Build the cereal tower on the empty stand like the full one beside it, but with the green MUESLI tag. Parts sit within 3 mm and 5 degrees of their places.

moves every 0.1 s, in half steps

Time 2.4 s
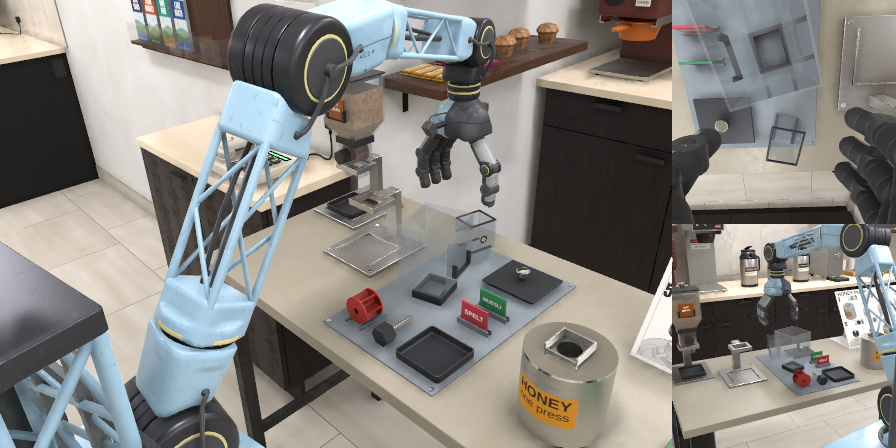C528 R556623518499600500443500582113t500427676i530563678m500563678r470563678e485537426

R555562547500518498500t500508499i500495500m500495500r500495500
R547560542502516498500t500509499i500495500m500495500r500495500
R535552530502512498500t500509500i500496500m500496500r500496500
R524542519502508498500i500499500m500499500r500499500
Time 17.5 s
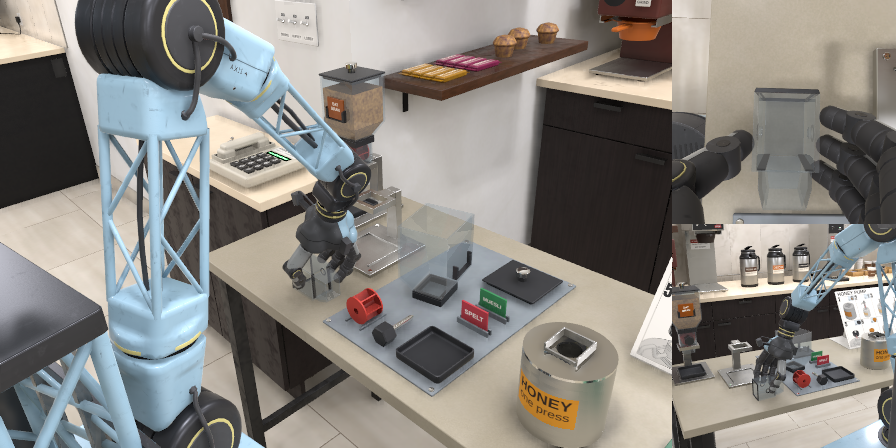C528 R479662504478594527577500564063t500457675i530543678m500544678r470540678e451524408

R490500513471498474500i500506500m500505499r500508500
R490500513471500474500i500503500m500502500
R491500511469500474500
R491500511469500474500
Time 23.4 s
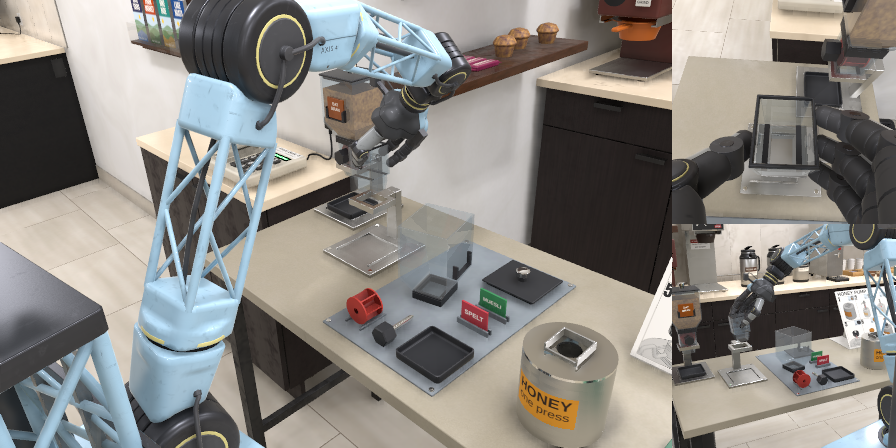C528 R513613541456574551575499566050t500462675i530536678m500536678r470536678e475531419

R506526503511500507500
R500512500
hold
hold
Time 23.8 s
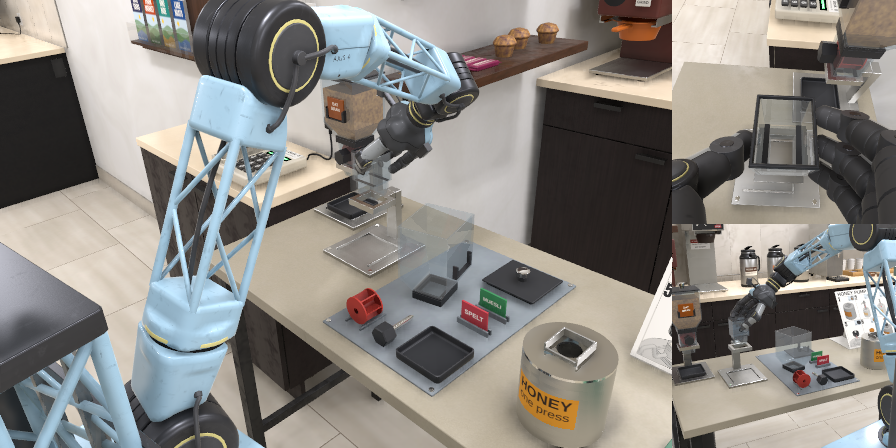C528 R514617542454570554575498566050t500462675i530536678m500536678r470536678e477532419

hold
hold
R498512500
R498522498500502500500
R498528498
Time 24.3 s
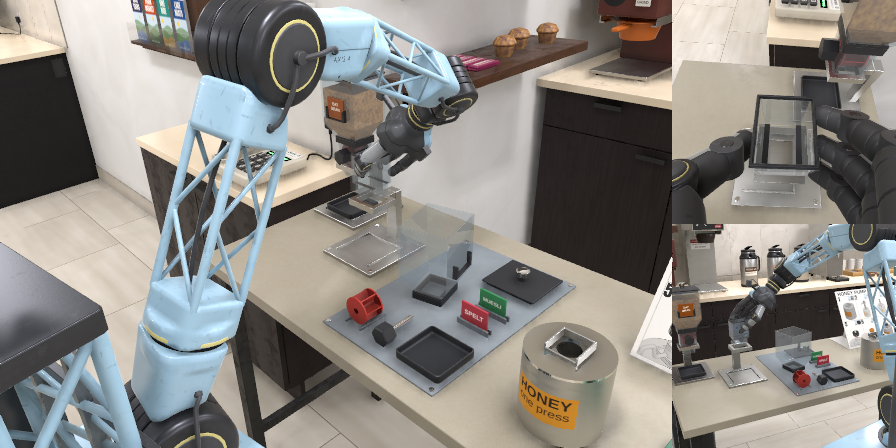C528 R513619542454570554576499565050t500462675i530536678m500536678r470536678e478532419

R498526498500502500500
R500528500
R500526500
R500522500
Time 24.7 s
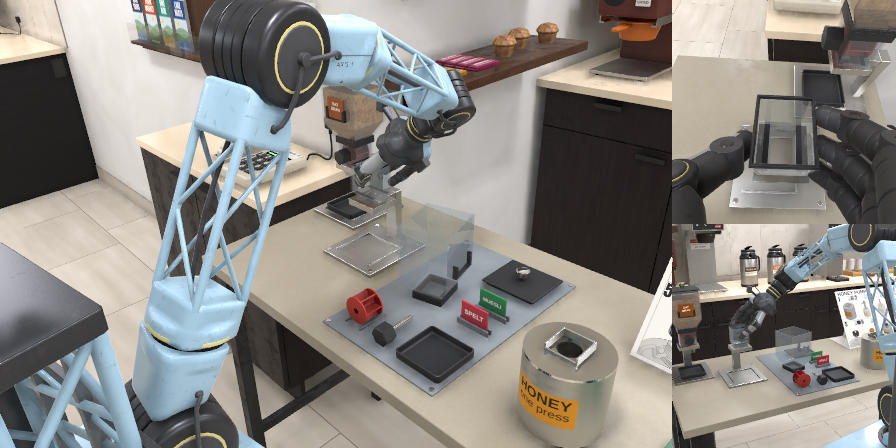C528 R513625542455570555576499565050t500462675i530536678m500536678r470536678e479533420

R500518500
R500516500
R500512500
hold
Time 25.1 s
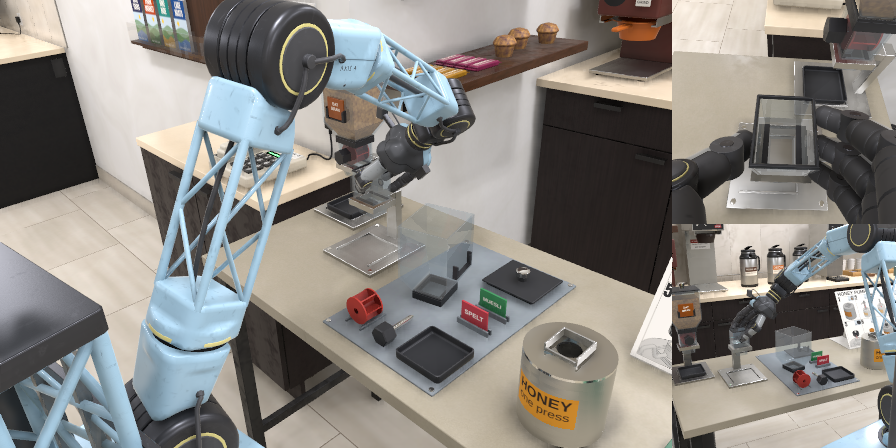C528 R513628542455570555576498565050t500462675i530536678m500536678r470536678e480533421

R498504498
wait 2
R500504500t500514497i500491498m500492498r500491498
R500502500t500505500i500497500m500497500r500497500
Rt500499500i500501500m500501500r500501500
hold
Rt500499500i500501500m500501500r500501500
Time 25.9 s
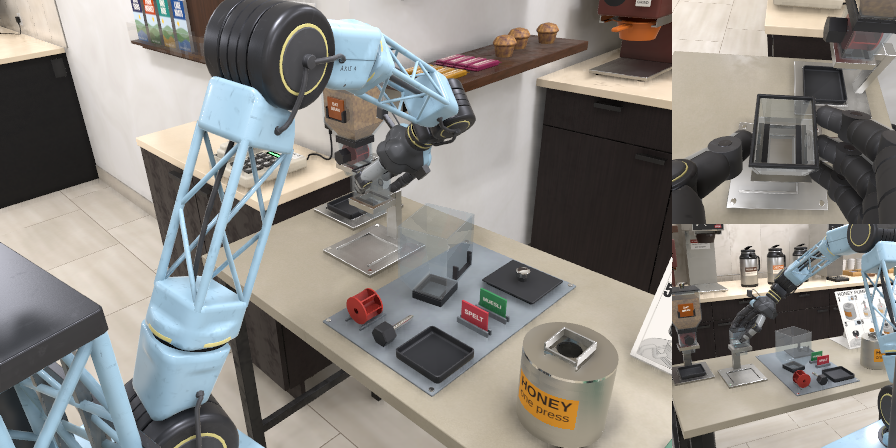C528 R513628542455570555576499565054t500460675i530538678m500538678r470537678e480533421

Ri500501500m500501500r500501500
Rt500498500i500503500m500503500r500503500
Rt500493500i500507500m500507500r500507500
Rt500491500i500507500m500507500r500507500
Rt500493500
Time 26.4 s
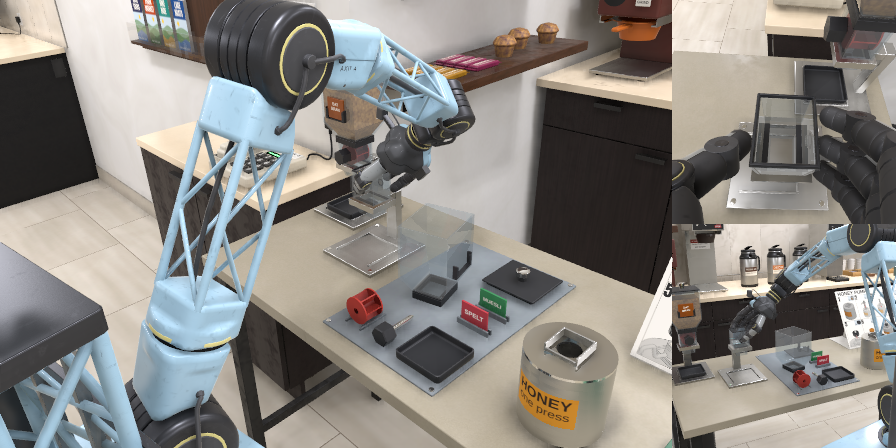C528 R513628542455570555576499565064t500456676i530543678m500543678r470543678e480533421

hold
R500496500t500499500
R500480500t500496500i500504500m500504500r500505500
R500462500
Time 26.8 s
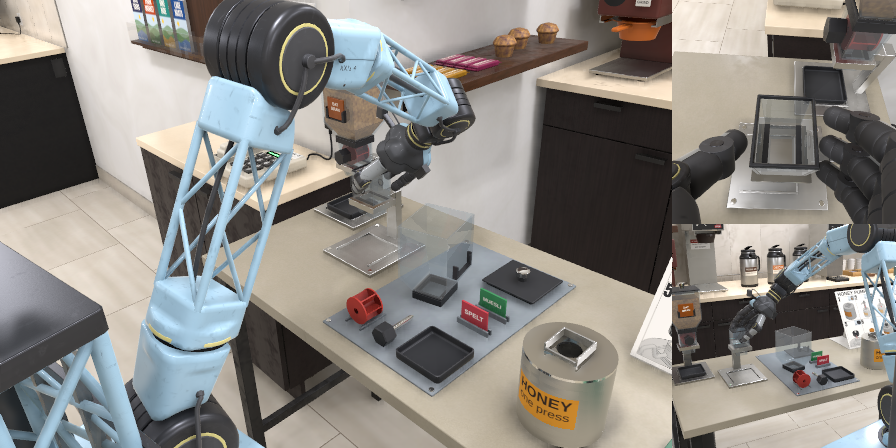C528 R513627542455570555576499565070t500452676i530546678m500546678r470545678e479533420

R498448498498500500500i500504500m500504500
R499440494496500498500
R493432477495500495500
R487430454493500493500
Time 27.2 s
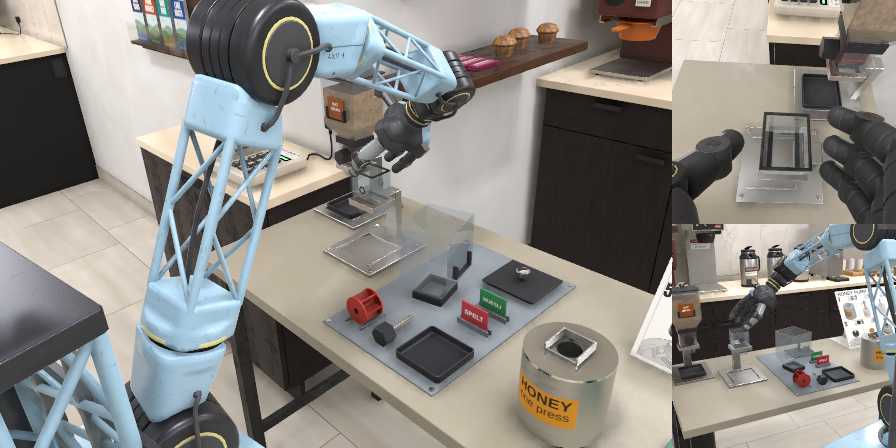C528 R513615540456572553576499565077t500449676i530549678m500549678r470549678e474531417

R480434427489500491500
R479446409487498490500
R480460399485498490500
R480478393485498490500
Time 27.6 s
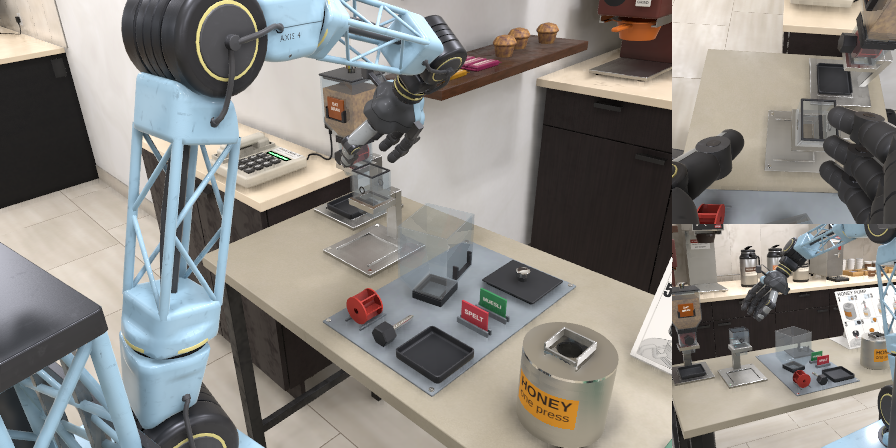C528 R509604523461579547576499565077t500449676i530549678m500549678r470549678e461525406

R483494389483498488500
R485510387483498488500
R487528392483500488500
R488544398483500488500
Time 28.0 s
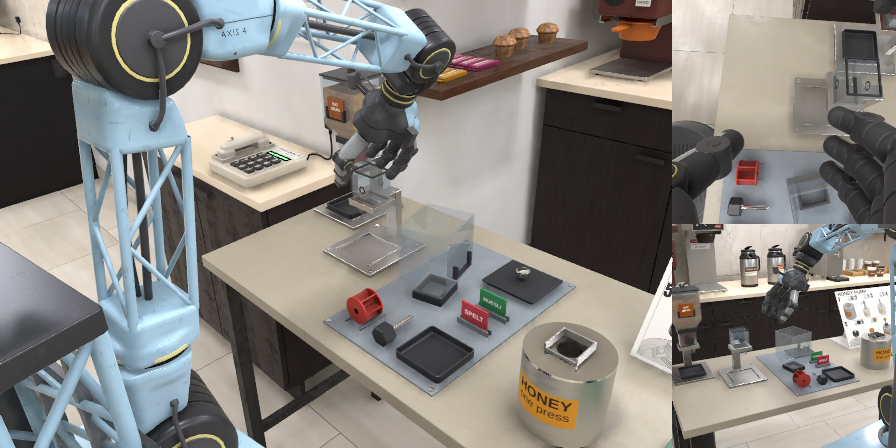C528 R506605500468586539576499565077t500449676i530549678m500549678r470549678e447522395

R491560408483498488500
R492576418481498488500
R494590433483498488500
R494600447483498490500
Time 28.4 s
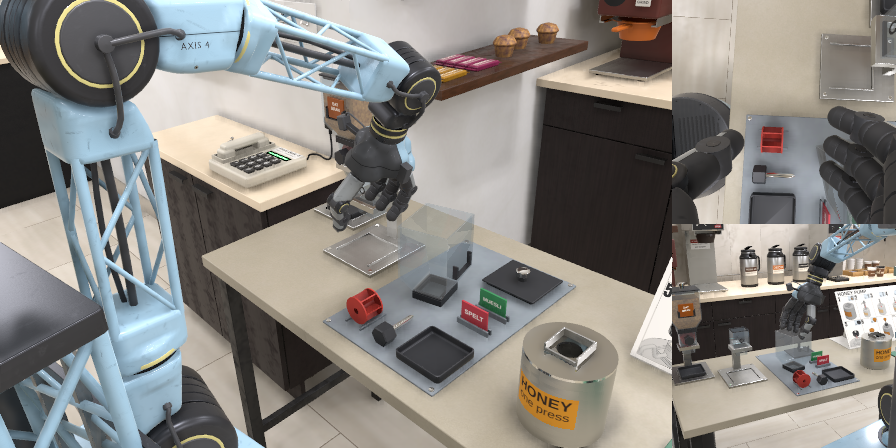C528 R504620483476592529576499565077t500449676i530549678m500549678r470549678e439521390

R496606463485500490500
R497606475487500490500
R498594484489500491500
R499580492
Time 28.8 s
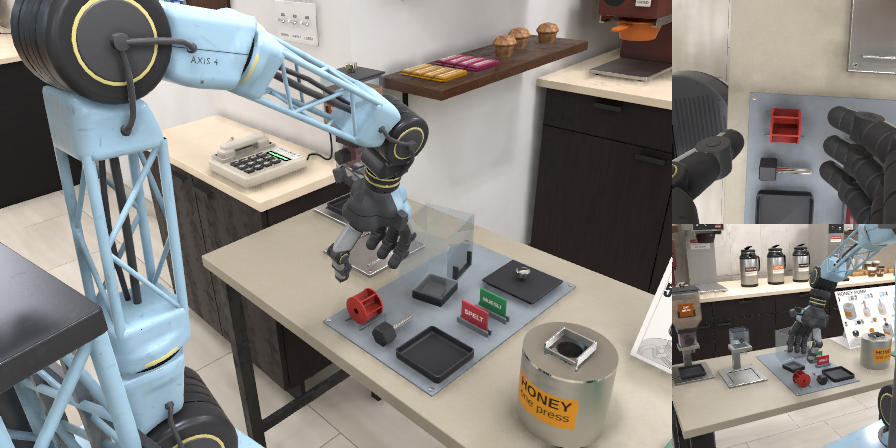C528 R504641477481596521576500565077t500449676i530549678m500549678r470549678e443521392

R498546498496500496500
hold
R500500500
R500500500500500500500
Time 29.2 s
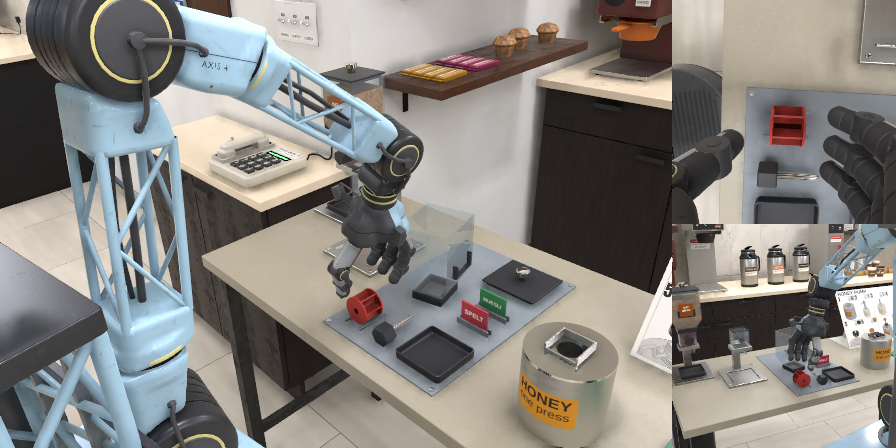C528 R504647476483597519576500566077t500449676i530549678m500549678r470549678e445522394

R500504500t500502500i500498500m500498500r500498500
R502514502t500506500i500495500m500495500r500495500
R504528504t500509500i500491500m500491500r500491500
R504536504t500511500i500489500m500489500r500489500
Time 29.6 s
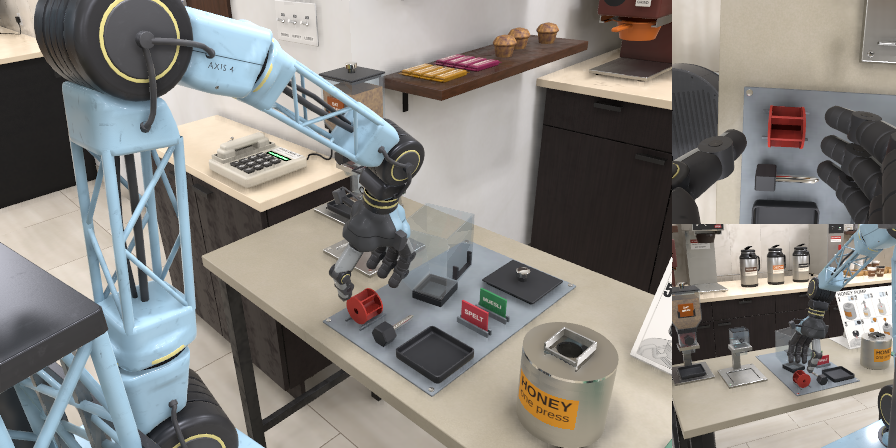C528 R504650477483597519576500566069t500453676i530545678m500545678r470545678e447522395

R502536504500502500500t500512500i500488500m500488500r500488500
R502536502t500512500i500488500m500488500r500488500
R502530500t500504500i500498500m500498500r500498500
R500518498t500504500i500498500m500498500r500498500
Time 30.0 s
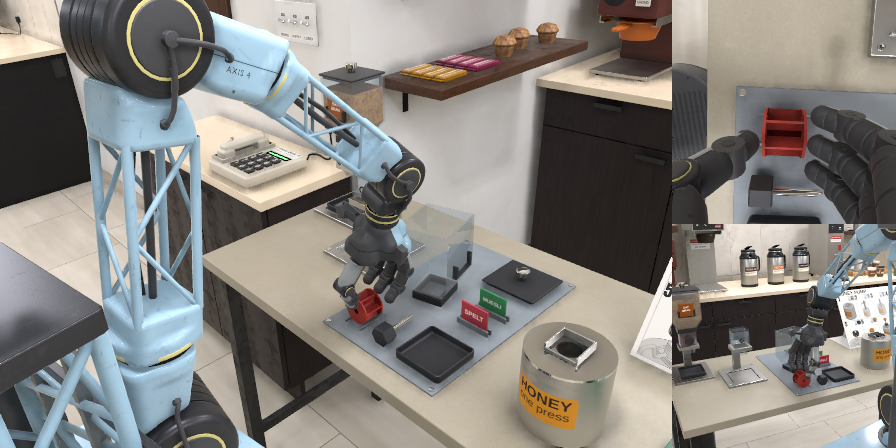C528 R505658478483597519576501565045t500465676i530533678m500533678r470533678e451522398

Rt500501500i500498500m500499500r500499500
Rt500504500i500494500m500495500r500495500
Rt500505500r500495500
R500500500t500502500i500499500m500499500r500499500
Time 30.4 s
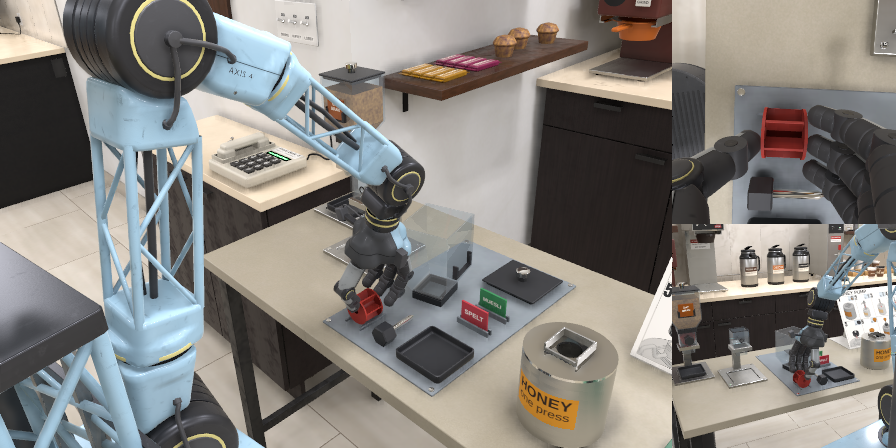C528 R505658477483597519576500565042t500467676i530530678m500531678r470530678e451523399

Rt500505499i500498499m500498499r500499499
Rt500509498i500497499m500495499r500497499
Rt500511497i500496499m500494499r500496499
Rt500511497i500495499m500491498r500495499
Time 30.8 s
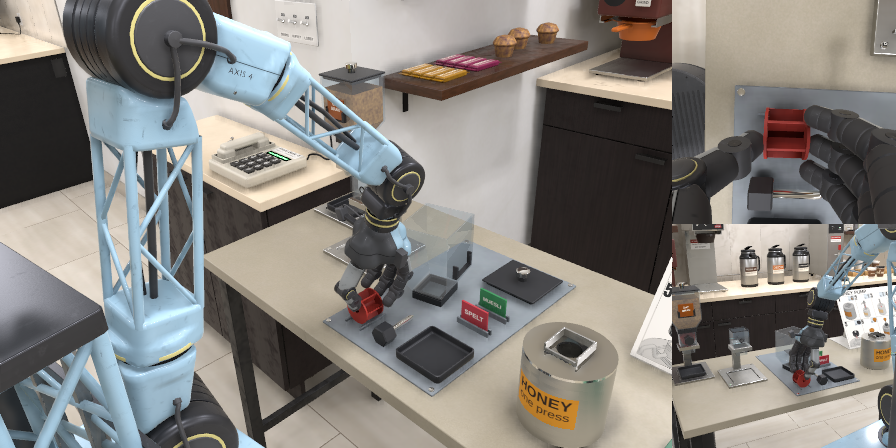C528 R505658477483597519576500565039t500470675i530527677m500533678r470527677e451523399

Ri500495499m500489498r500495499
R500496500m500488498
R498476502i500495499m500488497
R495452505498500500500i500496499
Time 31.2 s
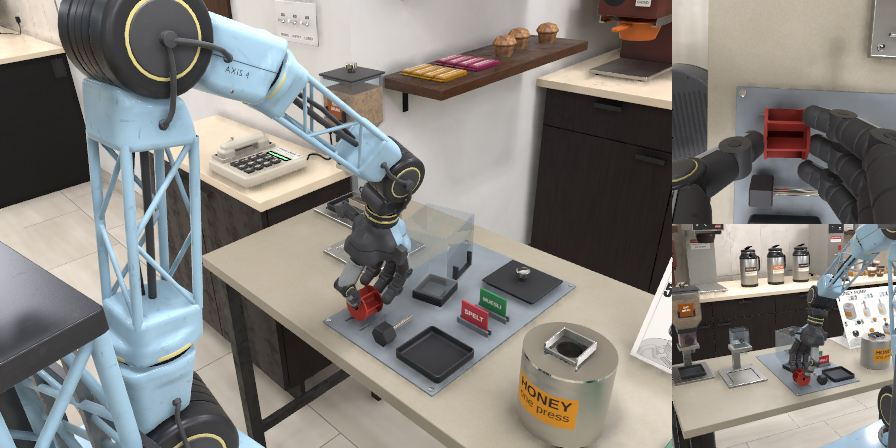C528 R504655478483597519576500565039t500470675i530526677m500533679r470526677e450522398

R486428516496500498500
R476416529495500495500
R468410547495500495500t500508498i500497499r500498500
R467412559495500495500
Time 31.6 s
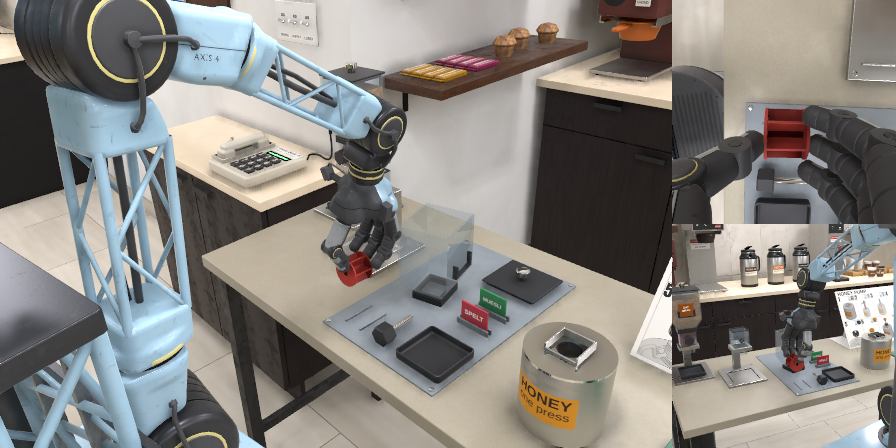C528 R499638484486598516576500565039t500470675i530526677m500532679r470526677e443522394

R469418571495500495500
R473420577493498495500m500489497
R480426584493498495500t500507499m500490498r500499500
R487430589493500495500i500498500
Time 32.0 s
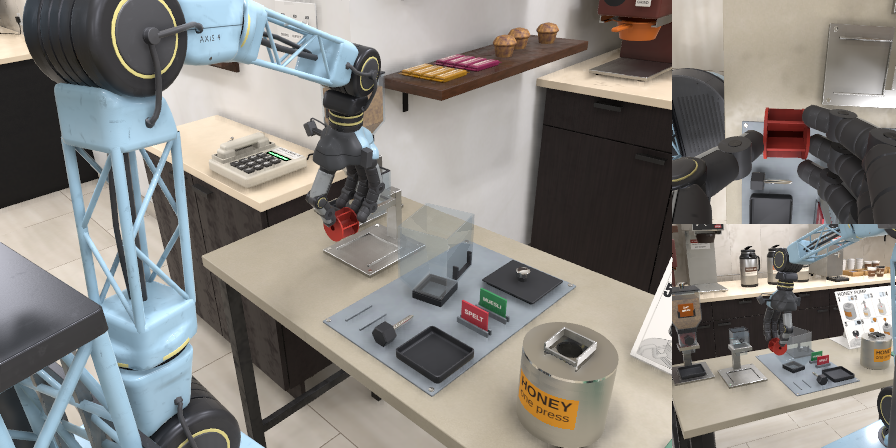C528 R494622500490599510576500565039t500470676i530525677m500532679r470526677e444522397

R497434592495500495500
R507438593495500495500t500506499i500499500m500493499
R519444595495500495500t500504499r500501500
R527450598493500493500t500503499i500501500m500494499
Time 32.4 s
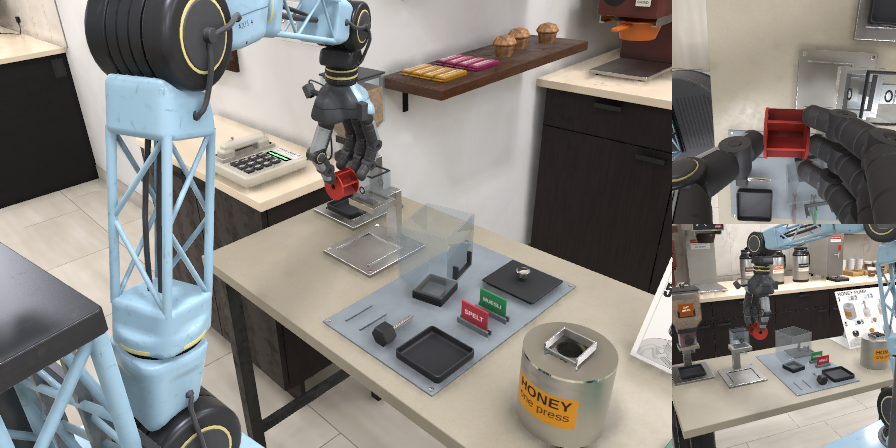C528 R496609519494600506576501565040t500470676i530526678m500533679r470526678e454524409

R537458597493500493500t500502499m500495498r500502500e570530585
R545466596495500495500t500501499
R554478587496500496500i500501500m500495499
R553492577496500496500t500504499i500499500m500493499r500499500
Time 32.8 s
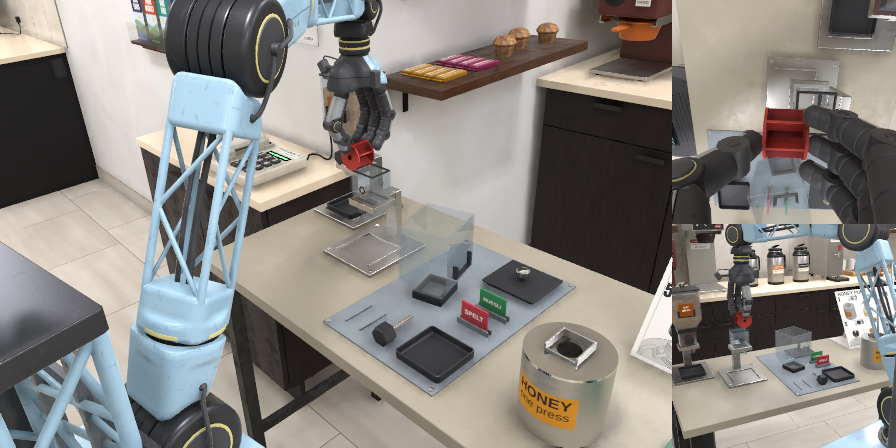C528 R505602538498600501576501565041t500468676i530527678m500532678r470528678e467531426

R542510555t500508498i500498499m500492498r500497499
R530522534498498498500t500511497i500496499m500490498r500496499
R514518514t500511497i500496499r500496499
R505508507500500498500m500489497
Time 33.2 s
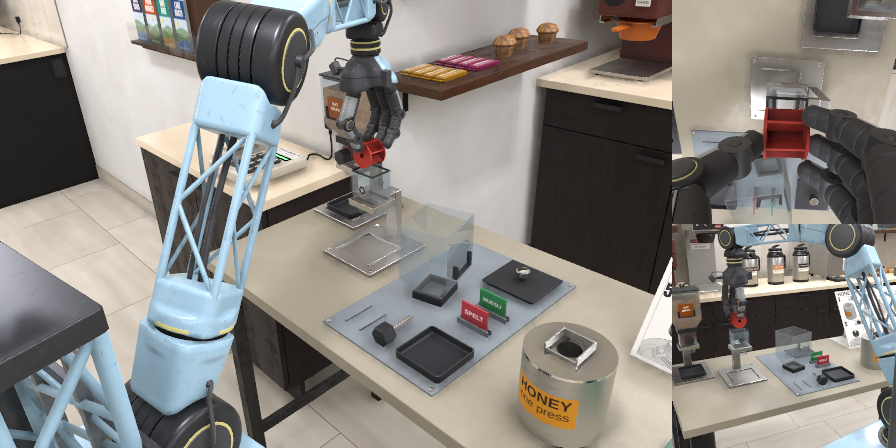C528 R511605544499600499576501565039t500470675i530525677m500532679r470526677e473537436

Rt500509498
Rt500508498i500497499
Rt500507499m500490498r500499500
R500502498502500498500i500498500m500491498
R500506498
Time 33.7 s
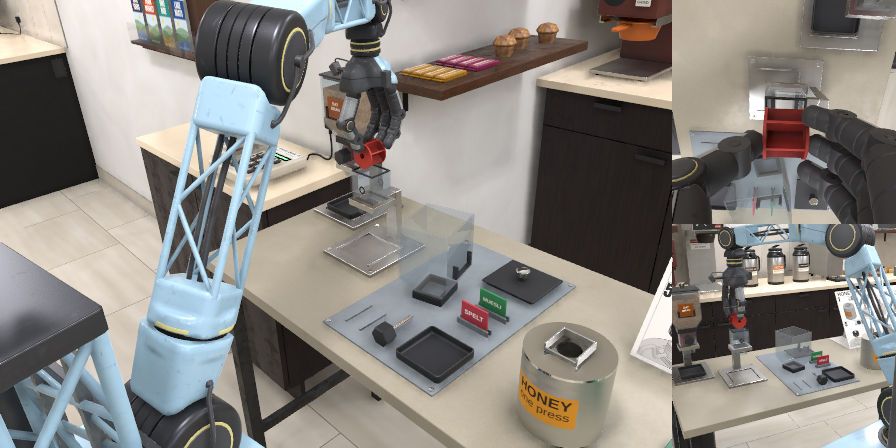C528 R511606544500600500576500565039t500469676i530525677m500532678r470525677e473536436

R500508496502500498500t500506498i500499500m500493498
R500508498502500498500t500505498r500501500
R498508498502500496500t500503499i500501500m500494499
R498508498502500496500m500494499
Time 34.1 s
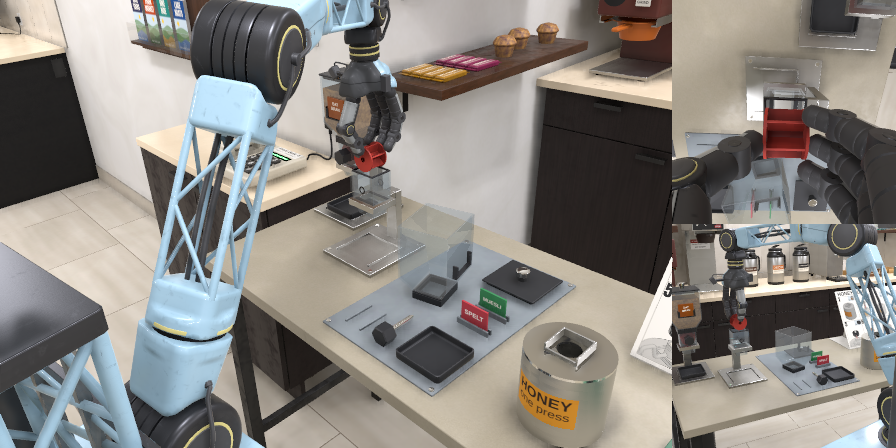C528 R511607544502600502576498565040t500469676i530525678m500532678r470526677e472535434

R500510500t500504499i500500499m500492498
R500510500t500506499i500499500m500491498r500499500
R500510500
R500510498t500508498i500498500m500491498r500498500
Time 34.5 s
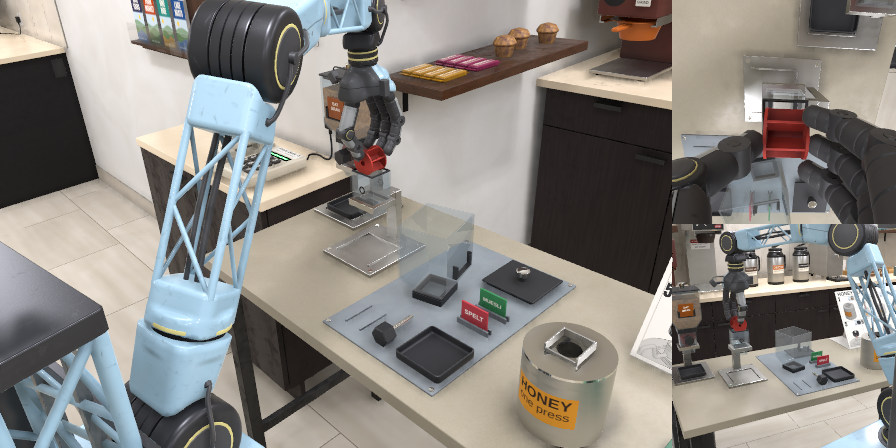C528 R511610544502600502576497565040t500469676i530525678m500532678r470526677e471535434

R500512498t500507498
R500512500m500492498
R500510500t500505499r500499500
R500510500t500504499i500499499m500493498r500501500
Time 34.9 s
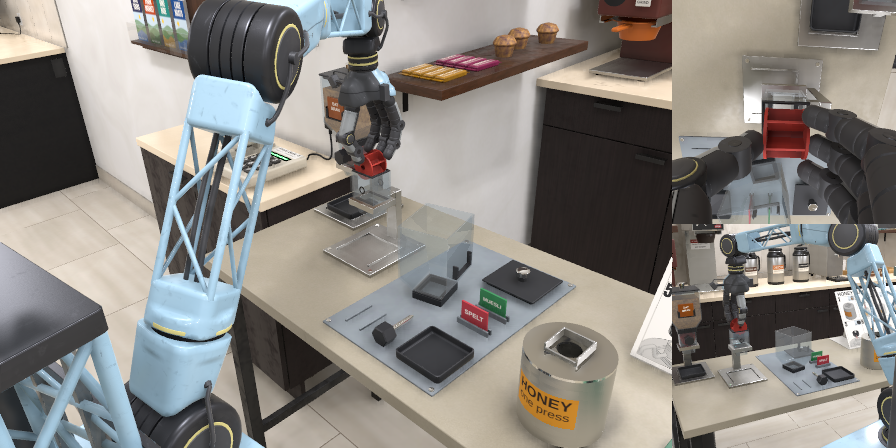C528 R511612544502600502576497565039t500470676i530525678m500532678r470526678e471535434

R500512500t500503500
R500512500i500501500m500494499
R500510500
R500510500t500504499i500500501m500493499
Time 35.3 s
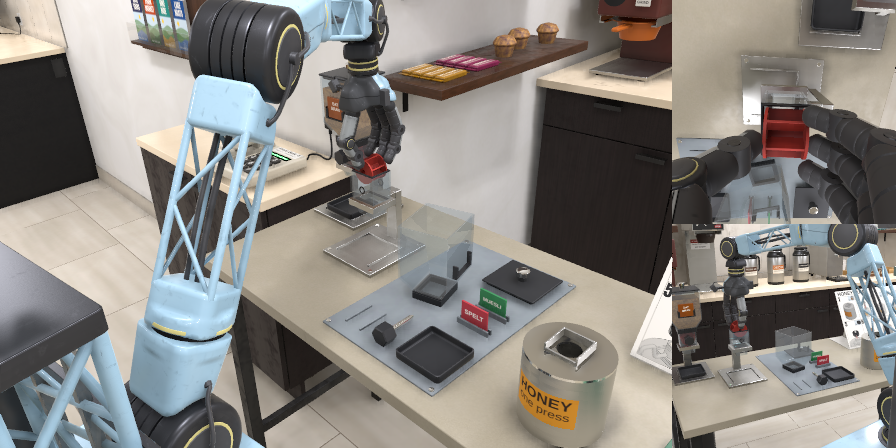C528 R511614544502600502576497565040t500469676i530526677m500532678r470526678e472535434

R500510500m500494499
R500512498t500503499
R500510498t500502499i500501500m500495499r500501500
R500510500
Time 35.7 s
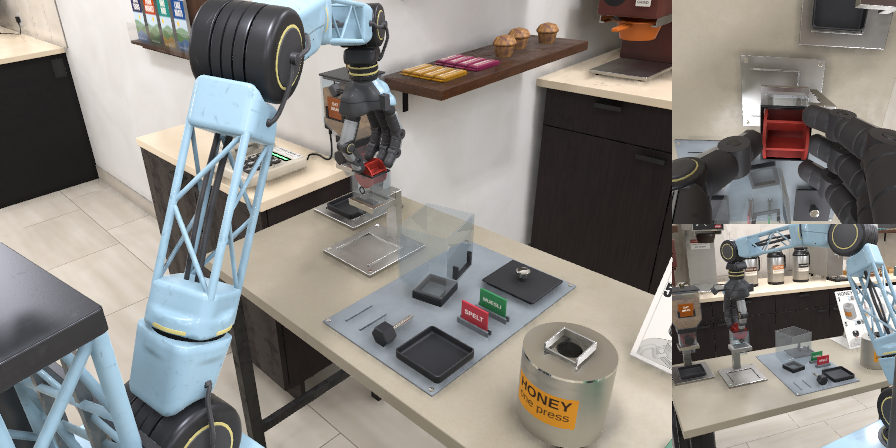C528 R511617544502600502576497565040t500468676i530526678m500532679r470527678e472535434

R500510500
R500510500t500503499m500494499
R500498500t500506499i500499500m500492499r500499500
R500498500t500508498i500498500m500492498r500498500
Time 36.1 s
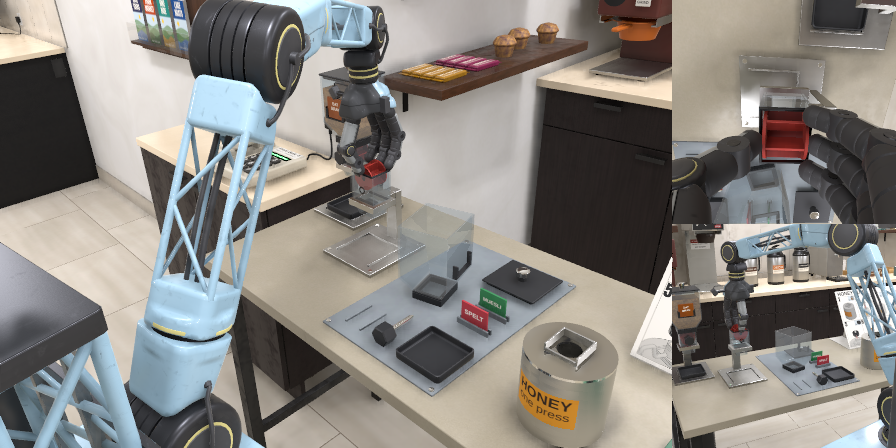C528 R511618544503600503576496565040t500468676i530526678m500532679r470527677e472535434

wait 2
Rm500491498
hold
R500500500t500505499m500493499
Rt500502500m500498500
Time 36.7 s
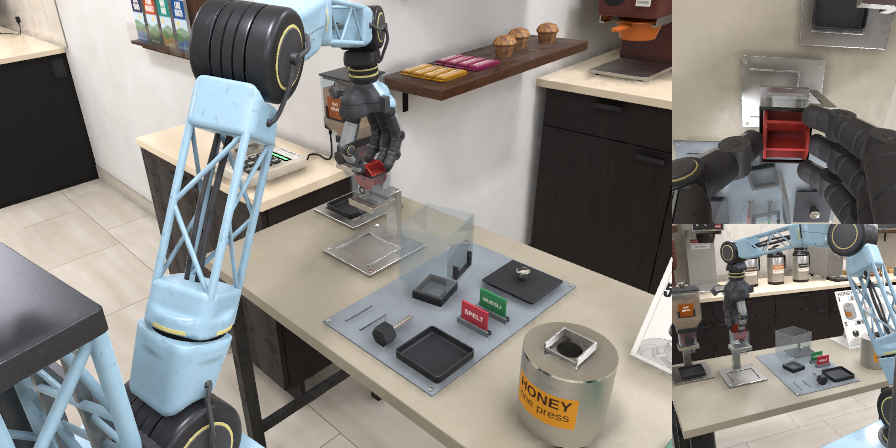C528 R511618544502600502576497565040t500469676i530525678m500532679r470526677e472535434

Rt500499500i500501500m500501500r500501500
hold
Rt500499500i500502500m500501500r500502500
Rt500499500i500502500r500502500
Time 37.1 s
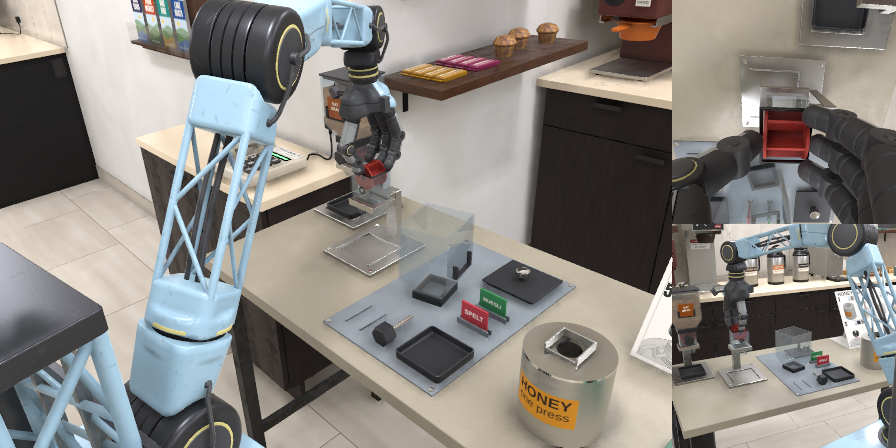C528 R511618544502600502576497565043t500468676i530526678m500534679r470526677e472535434

Rt500497500i500504500m500503500r500504500
Rt500493499i500510500m500506499r500508500
Ri500510500r500509500
Rt500495500m500503499
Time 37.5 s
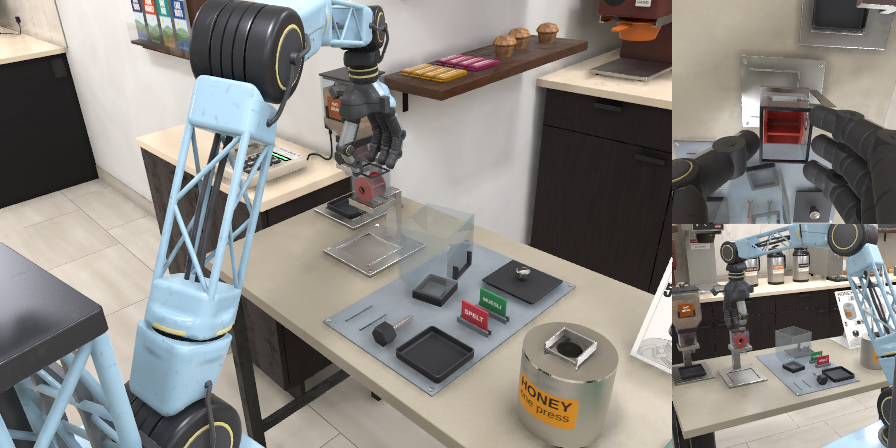C528 R511618544502600502576497565052t500463676i530534678m500538679r470533678e472535434

Rt500497500i500504500m500500499
Rr500502500
R500498500m500499500
R500486500
